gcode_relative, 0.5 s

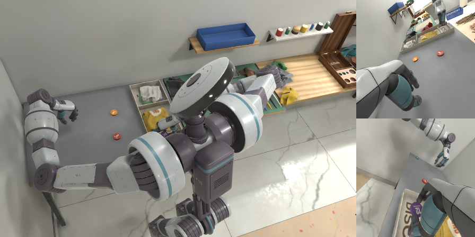R 407 -141 61, 1 3 -100, 51 86 3, 22, tips 24 29 133, 25 87 135, 8 55 84. L 750 280 108, -1 6 -100, -11 99 6, 22, tips 21 -37 153, 30 -79 155, 6 -79 154. Base. Camera -381 511 1531, 45 -42 -78, -58 -81 10

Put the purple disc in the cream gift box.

T1 G91 G1 X1.7 Y9.2 Z0.0 A0.3 B0.0 C-16.2 S7.0
T1 M100 (thumb) 0.0 1.3 -0.1
T1 M100 (middle) 0.0 0.0 -1.1
T2 G91 G1 X0.0 Y0.0 Z0.0 A0.0 B0.0 C0.0 S22.4
